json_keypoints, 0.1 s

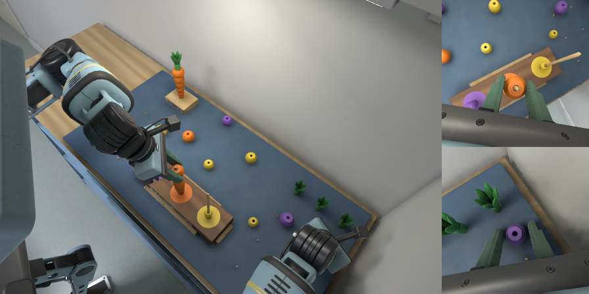R 813 -303 29, 60 1 -80, 1 -100 0, 40. L 525 -11 165, 44 -16 -88, -33 -95 1, 33. Base. Camera 449 -342 774, 27 47 -84, 88 -47 3
{"right": {"points": [741.7, -304.3, 124.9, 813.1, -273.5, 28.8, 813.9, -333.1, 28.8]}, "left": {"points": [471.8, 8.5, 270.9, 516.2, -35.5, 165.2, 533.4, 14.2, 164.7]}, "base": [0.0, 0.0, 0.000]}

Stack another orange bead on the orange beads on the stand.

{"right": {"points": [741.7, -304.1, 125.3, 813.2, -273.3, 29.3, 813.9, -332.8, 29.2]}, "left": {"points": [471.8, 8.6, 247.4, 516.3, -34.8, 141.6, 533.0, 13.6, 141.2]}, "base": [0.1, -0.1, 0.000]}
